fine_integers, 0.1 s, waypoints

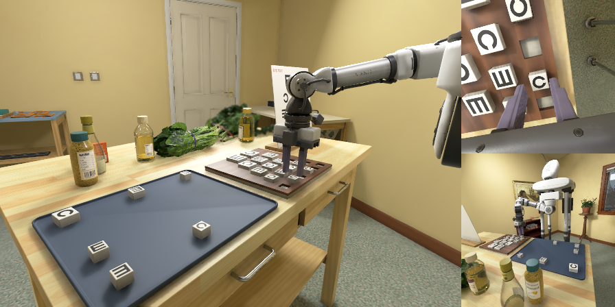R 579 -165 51, 0 0 -100, -100 0 0, 32. Base. Camera 284 430 288, 63 -72 -29, -75 -66 1
57878,-16476,5094,-22201,22191,-34,3190,0,0,0

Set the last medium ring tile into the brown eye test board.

58505,-15234,5960,-22316,22076,-8,5090,41,12,2
